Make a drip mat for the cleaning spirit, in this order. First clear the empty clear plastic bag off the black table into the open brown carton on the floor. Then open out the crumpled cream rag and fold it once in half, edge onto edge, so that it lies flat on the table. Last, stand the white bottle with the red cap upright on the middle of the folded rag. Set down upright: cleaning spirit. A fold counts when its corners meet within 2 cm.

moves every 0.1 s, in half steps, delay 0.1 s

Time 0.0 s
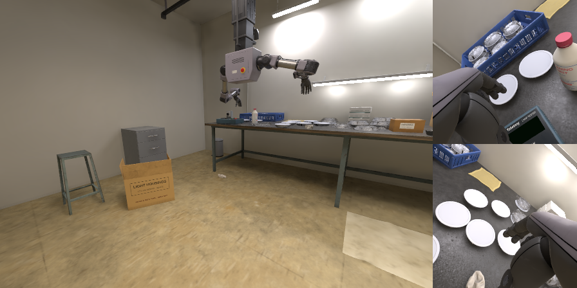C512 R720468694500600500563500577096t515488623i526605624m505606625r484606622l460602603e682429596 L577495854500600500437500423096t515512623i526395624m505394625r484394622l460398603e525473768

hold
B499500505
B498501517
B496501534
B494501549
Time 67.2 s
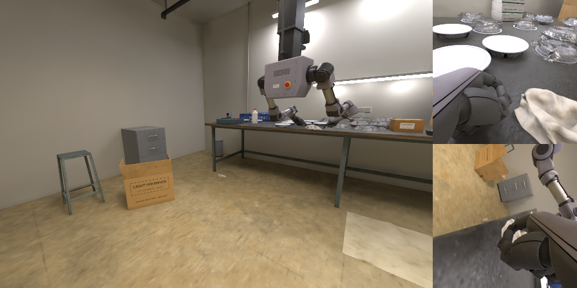C512 R771551655504584555404488525000t533578594i526607622m505540564r489538559l473536554e727510582 L734551711535579450421497439000t533422594i526390622m505460564r489462559l473464554e642521662

R505494505483528520500i500502499 L484492500516524498500
R505498511485528520500 L484496498516524498500
R504500513486528518500 L486498496515524496500
R504500513486528518500 L484498496515522496500
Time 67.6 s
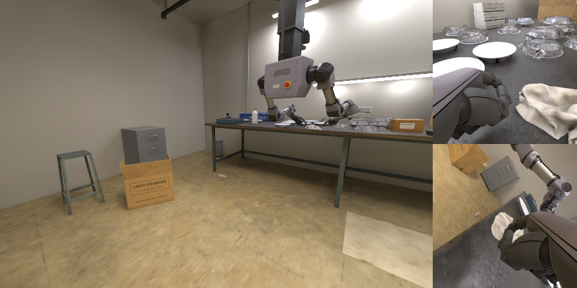C512 R772549656501590544414479547000t533578594i526610621m505540564r489538559l473536554e728509583 L730550712528585455411505454000t533422594i526390621m505460564r489462559l473464554e640521664

R504500513486528518500 L484498496516522498500
R506500513486530518500 L487498494516524498500
R507500511484528518500 L487500494514524498500
R507500511484528518500 L484498496514522498500
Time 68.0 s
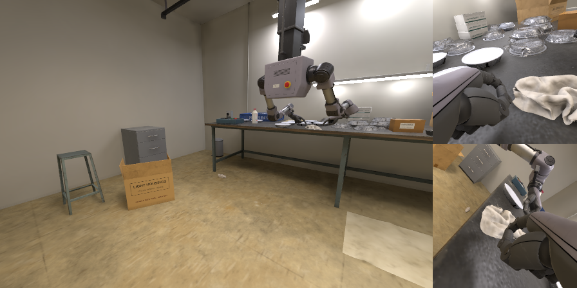C512 R773550658497594534430474566000t533578594i526610621m505540564r489538559l473536554e728508585 L727549711523589461405512471000t533422594i526390621m505460564r489462559l473464554e638521665

R506500513486528518500 L484498496516522498500
R506500513486530518500 L484498496517524496500
R504500515486530518500 L487498494515524496500
R502498518486528518500 L487496494514522498500
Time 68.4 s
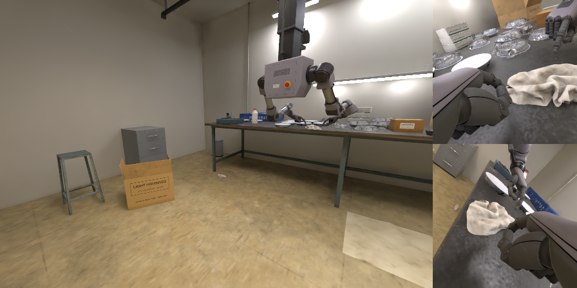C512 R774550660489597524449474582000t533578594i526610621m505540564r489538559l473536554e728507587 L723549710519593468402517489000t533422594i526390621m505460564r489462559l473464554e637522666

R501498520486528518500 L489496495516522498500
R501496520484528518500 L491496493516524498500
R501496520484528518500 L491496493514524498500
R499496522486528518500 L493494495515524496500
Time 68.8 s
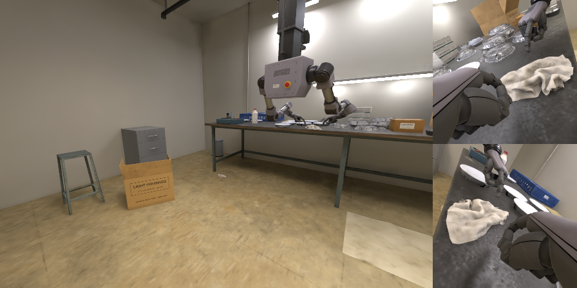C512 R774549664480597516471479593000t533578594i526610621m505540564r489538559l473536554e728504590 L721548709516596477402518508000t533422594i526390621m505460564r489462559l473464554e636522666

R499496522486530518500 L493494495517524496500
R499496520486530518500 L491494493516522498500
R501496520484528518500 L491494493516522498500
R499496522484528518500 L491496493514522498500
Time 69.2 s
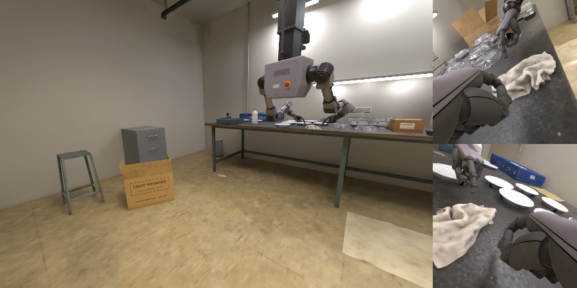C512 R774548668469594511495487599000t533578594i526610621m505540564r489538559l473536554e727502594 L719547708515598486405518527000t533422594i526390621m505460564r489462559l473464554e637522666

R499496522486528518500 L493496495514522498500
R499496520486526516500 L491496495514522498500
R500498516488524515500 L493496493514520498500
R500498514491518511500 L495496495510514499500
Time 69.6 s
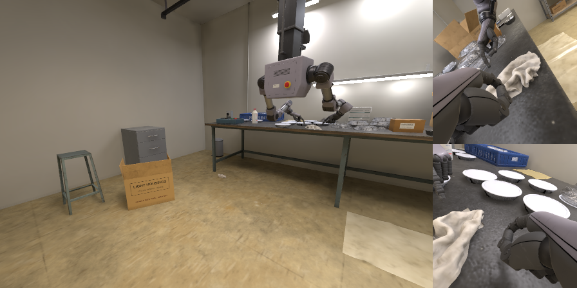C512 R773547673458591508516499599000t533578594i526610621m505540564r489538559l473536554e727499598 L717546707516599495412516544000t533422594i526390621m505460564r489462559l473464554e637522666

R501498508493512507500 L494498497506510499500
R501498504496508503500 L498498500504506499500
R500500502
hold
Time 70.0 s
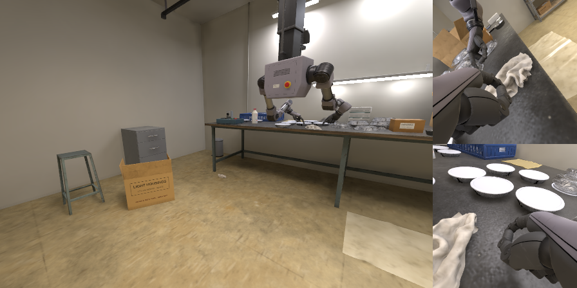C512 R773547674454589507524504597000t533578594i526610621m505540564r489538559l473536554e727498599 L716546707516599498415515550000t533422594i526390621m505460564r489462559l473464554e637522665

hold
R490502503501502504500 L503500490500506502500
R475502503501508510500 L507500479501512504500
R457506505500514516500 L513502461503520508500
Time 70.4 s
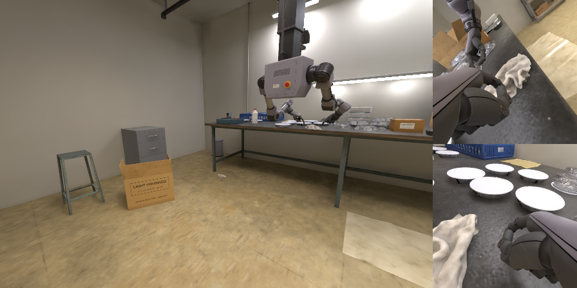C512 R771547675452587509526505596000t533578594i526610621m505540564r489538559l473536554e725500598 L717546705515599498417513554000t533422594i526390621m505460564r489462559l473464554e639521664

R442508509501518522500 L517504448505526511500
R440512513501516522500 L518508450505524509500
R446514513500514516500 L515514460503520506500
R458516515501508510500 L511518475501512504500
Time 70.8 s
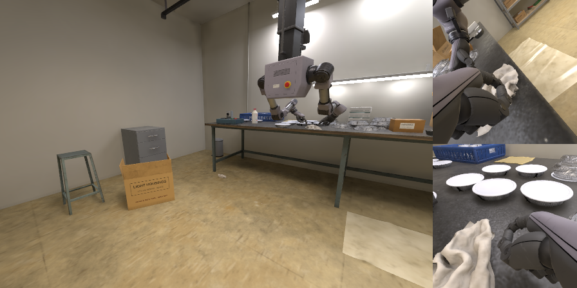C512 R759549677441579516537509593000t533578594i526610621m505540564r489538559l473536554e716508597 L720548695508600499427507568000t533422594i526390621m505460564r489462559l473464554e648520658

R466518514 L507522489502506502500
R476518511 L505522495
R483516510 L504518497
R485514508 L502516498
